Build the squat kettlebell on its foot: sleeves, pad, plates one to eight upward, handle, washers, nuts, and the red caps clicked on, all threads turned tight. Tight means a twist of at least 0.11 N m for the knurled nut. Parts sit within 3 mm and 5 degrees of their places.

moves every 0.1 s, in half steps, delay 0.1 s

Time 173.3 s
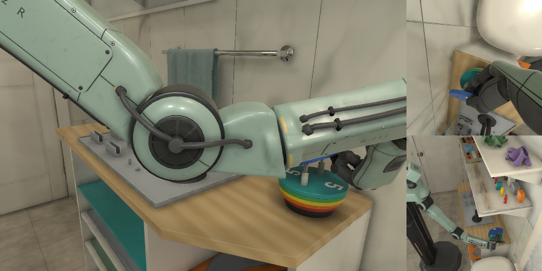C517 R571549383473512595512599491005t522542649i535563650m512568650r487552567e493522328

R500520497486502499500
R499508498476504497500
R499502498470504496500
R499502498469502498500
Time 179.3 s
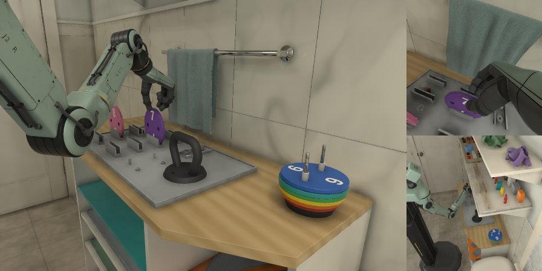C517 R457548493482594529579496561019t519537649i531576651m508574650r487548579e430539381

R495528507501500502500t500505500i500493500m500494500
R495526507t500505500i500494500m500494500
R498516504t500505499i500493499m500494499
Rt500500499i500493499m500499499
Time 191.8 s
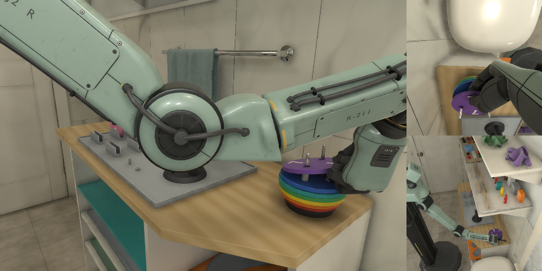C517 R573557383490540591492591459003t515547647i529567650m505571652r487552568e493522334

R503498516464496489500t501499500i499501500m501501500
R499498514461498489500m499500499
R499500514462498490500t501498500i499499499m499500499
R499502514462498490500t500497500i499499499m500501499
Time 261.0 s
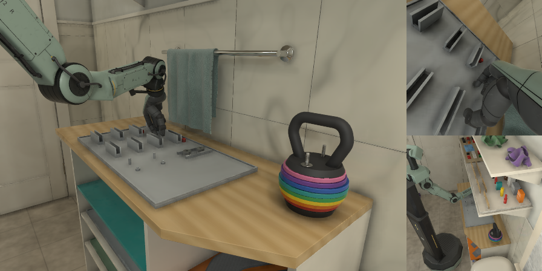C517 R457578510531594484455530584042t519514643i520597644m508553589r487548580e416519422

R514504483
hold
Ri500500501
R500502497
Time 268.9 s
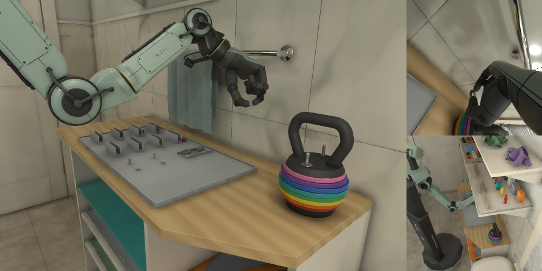C517 R538536437528590467586492551007t523537629i524573631m508553578r486550570e433524396

R598516421502554499500
R586514431500548500500
R576514438500542500500
R564512445500536500500
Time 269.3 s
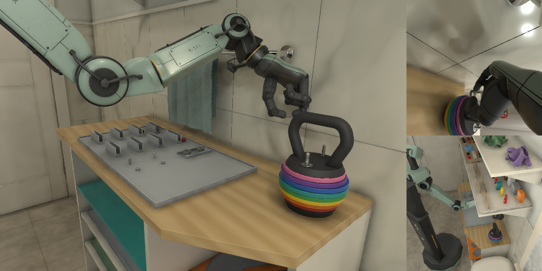C517 R559540419512591460599493513007t523537629i524573631m508553578r486550570e448513398

R549514453498532501500
R542514456500528503500
R540514458500528503500
R527516458498528504500
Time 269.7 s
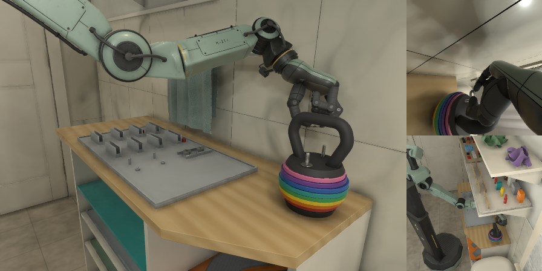C517 R571544407498591459599495484007t523537629i524573631m508553578r486550570e464497399

R512522458497526505500
R503522463497522505500
R502510480
R500502494
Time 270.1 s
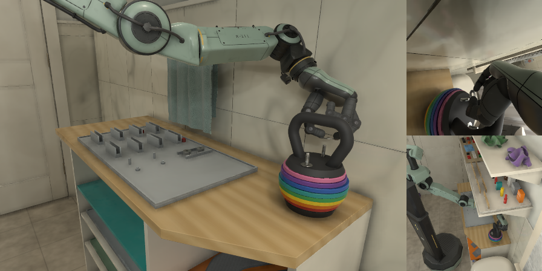C517 R573548399487590459595499468007t523537629i524573631m508553578r486550570e470488399

Rt500503499
Ri500497499m500500502r500500501
R497502500r500500502
R487508500m500500503
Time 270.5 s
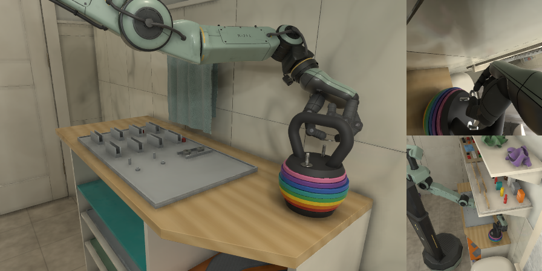C517 R573548399487590459594499467007t522537629i524573631m508553578r486550570e470488399

R483510502r500499502
R487508500
R496506501
R500510500
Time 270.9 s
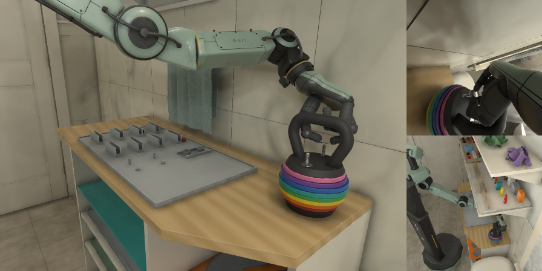C517 R570550399487590459594499467007t522537629i524573631m508553581r487549572e467492399

R500510500
hold
hold
hold
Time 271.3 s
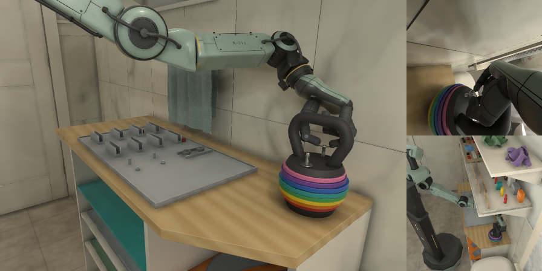C517 R571552399487590459594499467007t522537629i524573631m508553581r487549572e468492399

hold
R500510500
R500522500
R500526500
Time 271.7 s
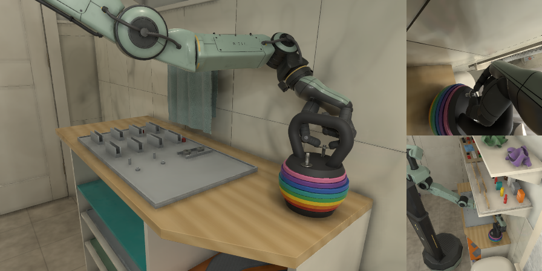C517 R571554399487590459594499467007t522537629i524573631m508553581r487549572e468491399

R501524502
R498516501
Rt500503499i501496498
hold
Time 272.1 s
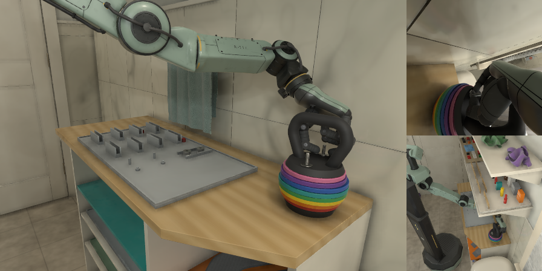C517 R571557399486590459594499467007t522537629i524573631m508553581r487549572e469489399

Rm500500499r500501499
hold
Rt500501500i500499500r500500499
Rt500499500i500501500m500500501r500499501
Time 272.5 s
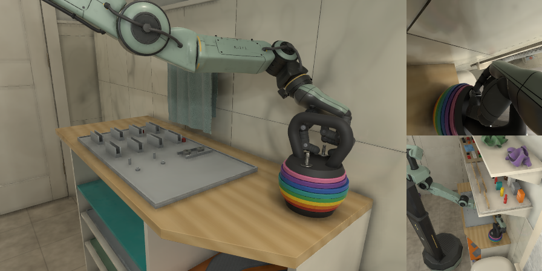C517 R571557399486590459594499467007t522537629i524573631m508553580r486550572e469490399

Rm500500501
Rt500498500i500502500
hold
Rt500495500i499504500
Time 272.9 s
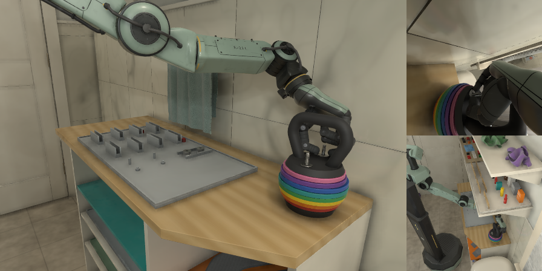C517 R571557399487590459594499467007t522537629i524574631m508553581r487549573e469490399

Rt500490502i499509500m500500502r500500502
Rt499488501i498512500m500499505r500499504
Rt499487502i499507500m500499506r500499505
Rt498489500m500500505r500500504
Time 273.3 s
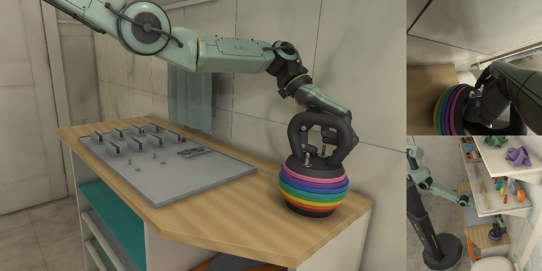C517 R571557399487590459594499467019t524531629i523584631m508552585r487549575e469489399

Rt497491499i500499499m500500503r500500503
R497498497t496493499i500499500m500500502
R502482499t496496499i500499500
R507462502t495498500
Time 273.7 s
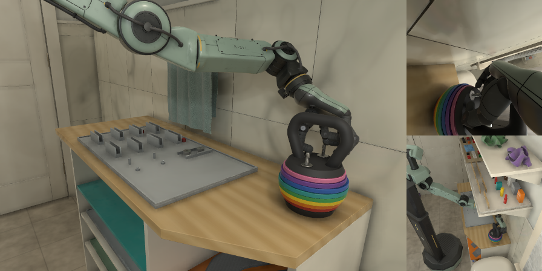C517 R571557399486590459594499466027t525522628i522584630m508552589r487548579e469489400

R516450497t496500499
R523448490500500500500t497502499
R526450488t499504500
R526458488t501506500
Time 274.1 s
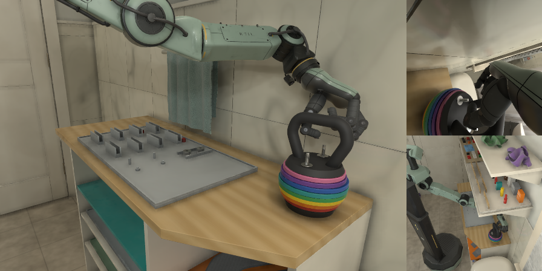C517 R575545398486590458594499466025t521524627i522584631m508552589r487548579e473483399

R516476494
R504490499t501503501
Rt501501501
R500498500
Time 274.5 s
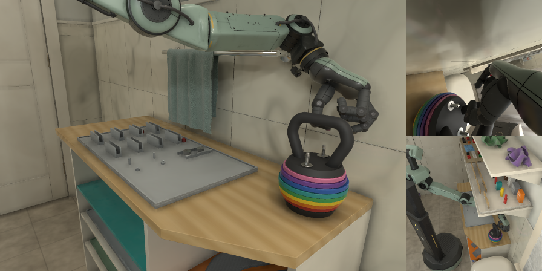C517 R577542397486590459594499466021t522528628i522584631m508552589r487548579e474480399

hold
Rt501498504i499504506
Rt500487515i497517516
Rt502472520i497531518
Rt501466515i499531511
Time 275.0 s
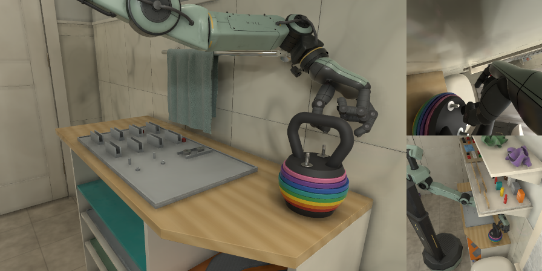C517 R577542397486590458594499466034t523521639i520596643m508552589r487548579e474480399

Rt498472504i500522501
Rt496485498
hold
Ri500504499
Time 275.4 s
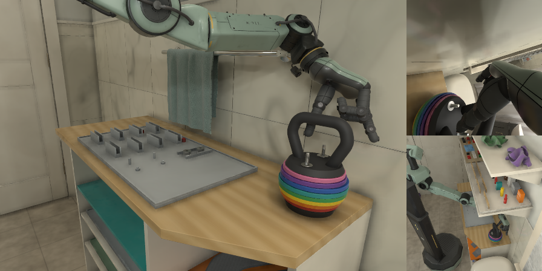C517 R577542397486590458594499466079t521488648i519620650m508552589r487548579e474480399

Rt499499500
hold
Rt500502501i500499500
R504480505503498497500t500510501i500495501
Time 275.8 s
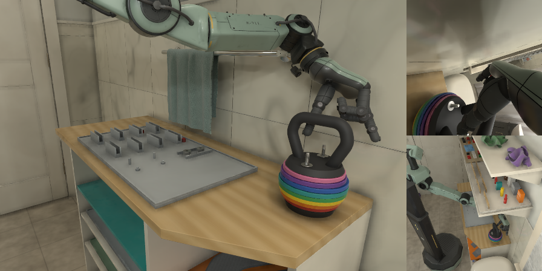C517 R577542397486590458594499466082t519487647i519624649m508552589r487548579e474480399

R509450511509496495500t500512501i500492501
R500436516513494494500t500510500i500493499
R486438520513492497500t500508500i500496499
R476446524511492498500t500509500i500497498
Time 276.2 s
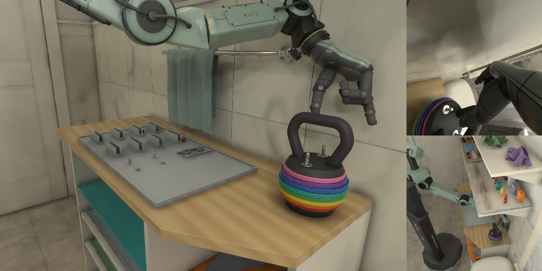C517 R577530401492594466596498471062t520500649i520610651m508552589r487548579e471487398

R474448525511492498500t500510500i500496499
R459460530509490498500t500511500i500493500
R441478535506488500500t500511500i500491500
R426490540503488503500t500511500i500489500
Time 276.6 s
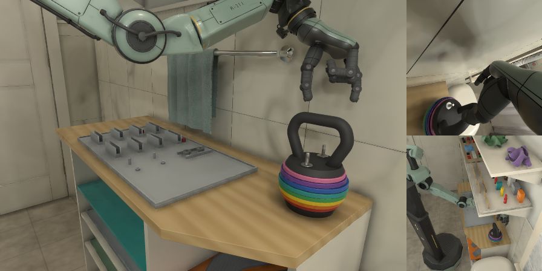C517 R570522407496596471597497477048t520511649i520605650m508552589r487548579e467493397

R413504549501486504500t500510500i500489500
R398522559500484506500t500507500i500489500
R390538565497482505500t500502500i500495500
R392548571495480504500t500502500i500496500
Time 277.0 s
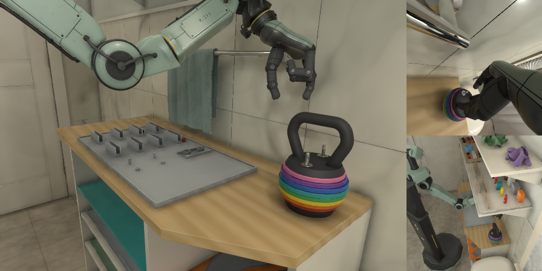C517 R550524418498596472599498489030t520522649i520591650m508552589r487548579e455507400

R396554576495480504500t500505499i500493499m500500499r500500499
R399554579494482502500t500499500i500498500m500500501r500500501
R403554583493482504500t500502500i500497500m499500500
R405554586493480504500t500498500i500502500r500500501
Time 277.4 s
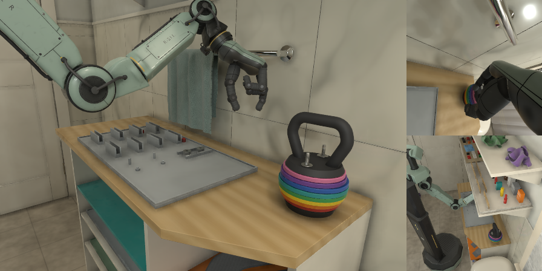C517 R528535435502595468600499504026t520524648i520587650m508552589r487548579e437519403

R405556586493480501500
R409558584493480501500t500499500
R410564580493482501500
R413572577494482500500m500500501
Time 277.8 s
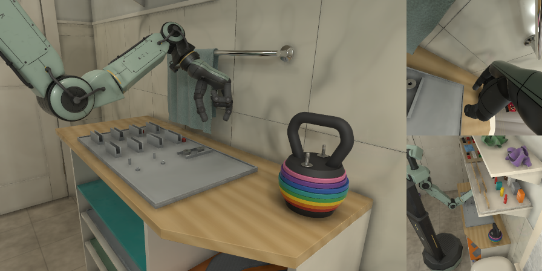C517 R505549455508592462598500521028t519523648i520588650m507552589r487548580e419526406

R417580572493482498500
R423586564493484498500
R441584548496488498500
R465576530497492500500
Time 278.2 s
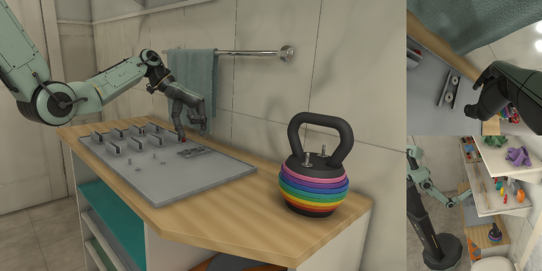C517 R490565468514590459595500531028t519523648i520588650m507552590r487548580e411529407

R483552514501494502500
R494522502
hold
R500498500500500500500
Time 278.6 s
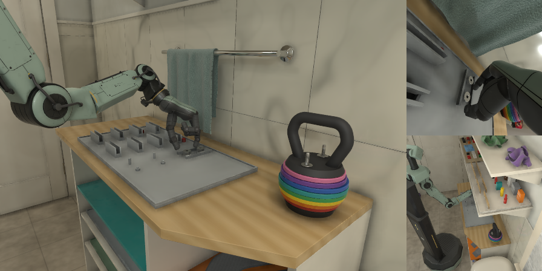C517 R487574471515590459594500535028t519523648i520588650m507552590r487548580e408530406

hold
Ri500501500
R502508499t500504500i500497500
R503520497t500505500i500496500
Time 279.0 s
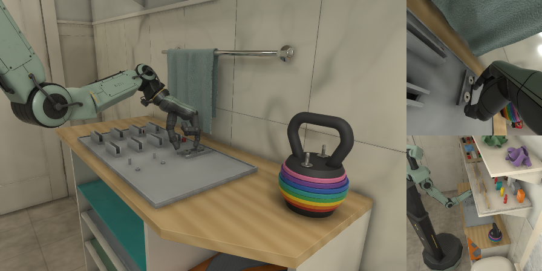C517 R487574471515590459594500535028t519523648i520589650m507552590r487548580e408530406

R503526497500502500500
R503522500t500504500i500496500
R501512502t500503500i500496500
R500506500t500503500i500496500
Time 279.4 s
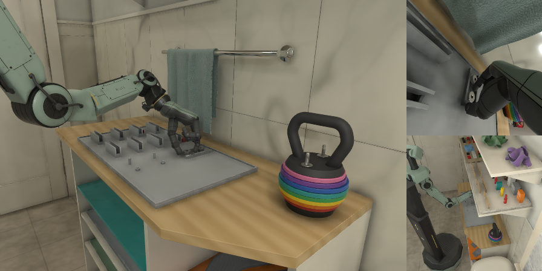C517 R487579471515590458594500534020t519529648i520584650m507552590r487548580e408530406

Rt501504500i500495500
hold
Rt501504500i501494500
Rt501504500i501493500
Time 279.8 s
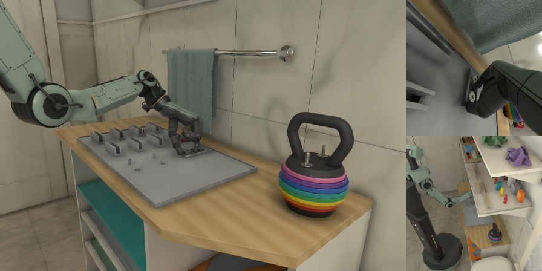C517 R487579471515590459594499534016t519532649i520583651m508552590r487548580e408530406

hold
Rt500504500i501491499
R497488497i501490499
R497460497t500499500
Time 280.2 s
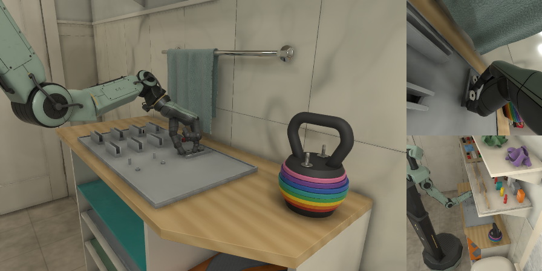C517 R487578471515590459594500534011t519535649i521577651m508552590r487548580e408530406

R512426490t501504499i501495499m500500499r500500499
R529402475502502499500t501510497i501493497m500500497r500500497
R546394458502506499500t501516496i501490497m501500496r500500496
R561394442502508499500i501490497m501500496
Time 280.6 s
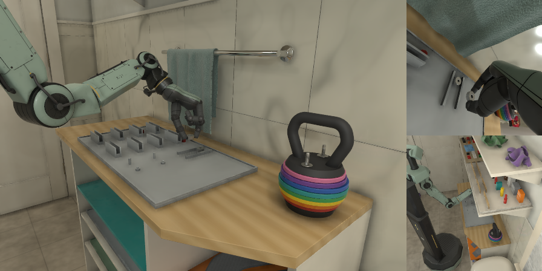C517 R491562467516590460594498533011t519534649i521576650m508552588r487548578e410529406

R572400430502508496500t502513497i502489497m500500496r500500496
R574406423503508495500m500500496
R574414418503506495500t502511497m500500496r500500497
R579418414505506493500m500500496r500501497
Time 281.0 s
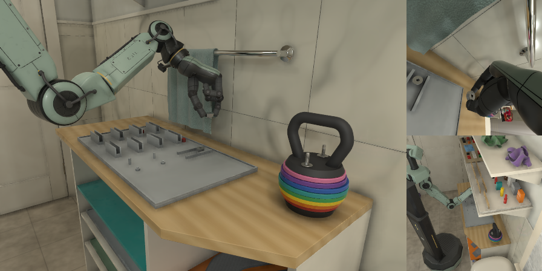C517 R507540451516591462596495528010t520536648i521577651m508552583r487548574e418528405

R583426416505504490500
R589434416505502488500m500500496r500501497
R600446422506496482500
R610458435506490479500t502512497m500501497r500501497
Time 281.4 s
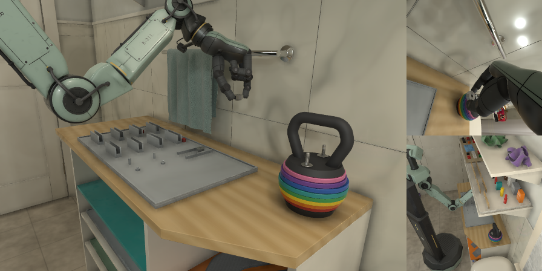C517 R527524433522591466596486526010t520536648i521576650m508552578r487550570e428525400

R619478442504492480500
R624498449501498483500
R610524453498508491500m500501499r500501499
R587542454496520501500
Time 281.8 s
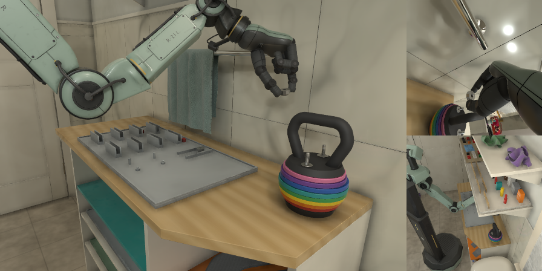C517 R553521420533589468593475528010t520536648i521576650m508553576r487550568e439521394

R571550457494528508500
R555548463495530512500
R538546467496528514500
R529546470497528515500
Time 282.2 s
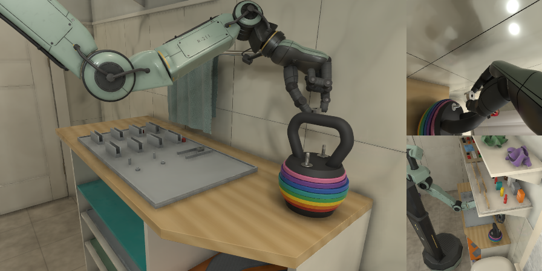C517 R568531410518590459598484509011t520536648i521576650m508554576r486551567e451512395

R524544469497530515500
R512540468499530517500
R503534473502526517500
R500518487501514510500
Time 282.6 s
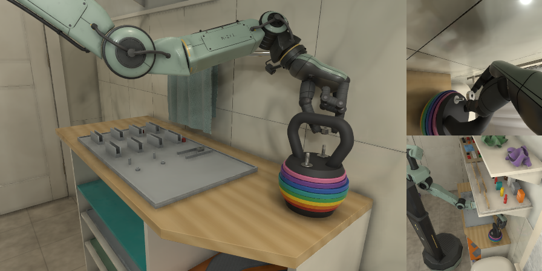C517 R571541402496590457599497487011t520536648i521576650m508554576r486551567e461501397

hold
hold
hold
hold
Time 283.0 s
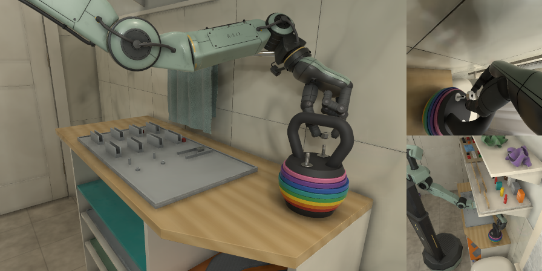C517 R571542402492590457599500483011t520536648i521576650m508554576r486551567e464497397

R500512497
R500520494
R499516496
R499508498
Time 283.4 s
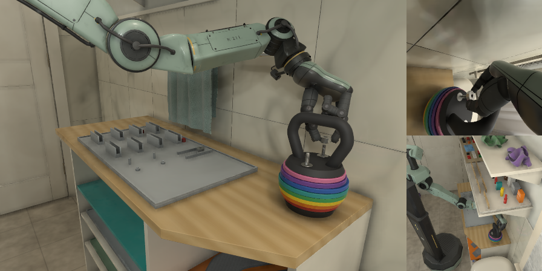C517 R571545401492590457599500483011t520536648i521576650m508554576r486551567e464498397

R500506500
R500508500
hold
Rt503512497i501489497
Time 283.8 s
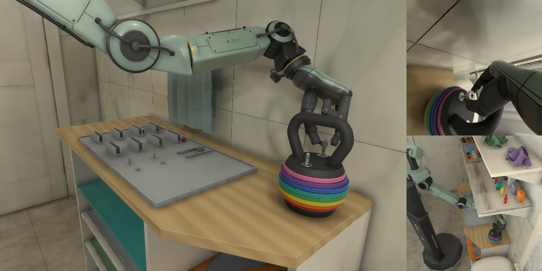C517 R571547401492590457599500483011t520536648i521576650m508554576r486551567e464498397

hold
hold
R498516501
R498532501
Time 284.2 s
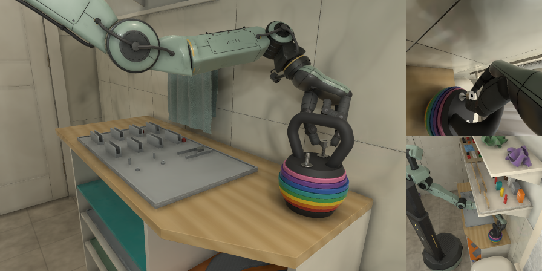C517 R571547401493590457599500483011t521535649i521576650m508554576r486551567e464498397

R499524498
R500506500
hold
hold
Rt501509498i501491498
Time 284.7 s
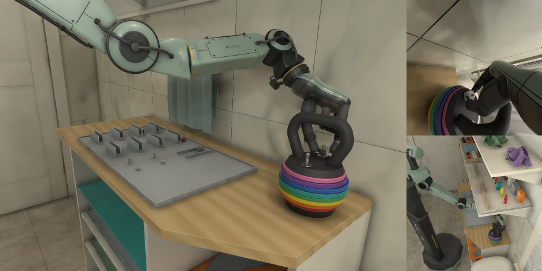C517 R571551401493590457599500483011t521536648i521577650m508554576r486551567e464498397

Rt500503499i500497499
Rt500499500i500501500
hold
Rt500499500i500501500
hold
Rt501497500i500503500
hold
Rt500498500m500500501r500499501
Rt499500500m500499506r500498506
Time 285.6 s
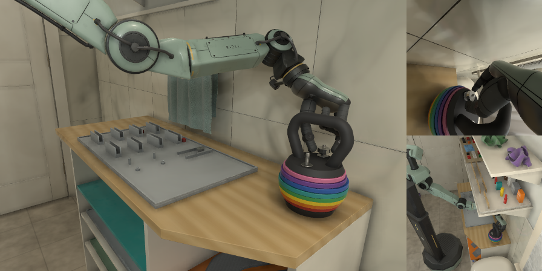C517 R571551401493590457599500483017t521531649i520581651m508554576r486551567e464498397

R500500500i500500499m500498509r500497508
R500506503497490500500t499500500m500498509r500498508
R498510510493484501500t499500500i500499500m500498505r500499506
R488508526494488500500m500499504r500500504
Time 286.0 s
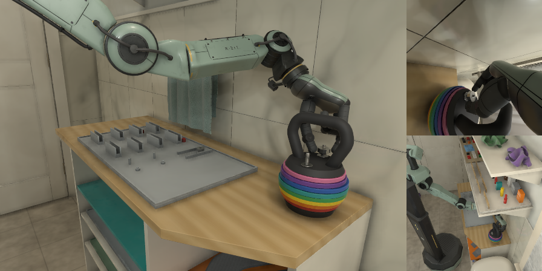C517 R571552401494589455599500488016t520532649i521582650m508552585r487548576e463499397

R482502531m500500503
R482502489
R492500441m499501502r500500501
R516502442i499496499
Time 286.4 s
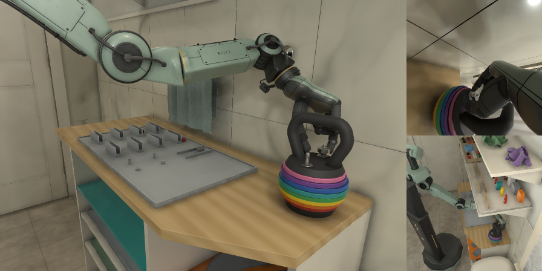C517 R568552400497588453600499492016t521534648i520586651m508551589r487548579e459505395

R534502476i500493498m500501501
R531500526t498498500i500498499
R513500568
R484498558t503504500i500501501
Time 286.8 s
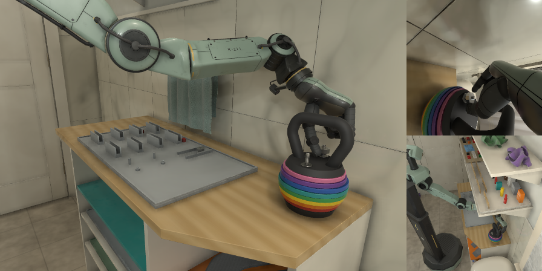C517 R573553401495588453600500491022t516525649i520580649m508552589r487548580e464498396

R464496520t504507499
R466502463t501503500
R485500431t500501500
R514502440t499500500
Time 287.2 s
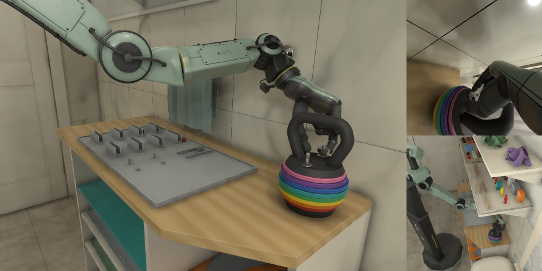C517 R568552402497589454600499492018t520532649i520586651m508552590r487548580e459503397

R536502480t499497500i500494498
R530500529t498497500i500499499
R512498566t500499500
R484496558
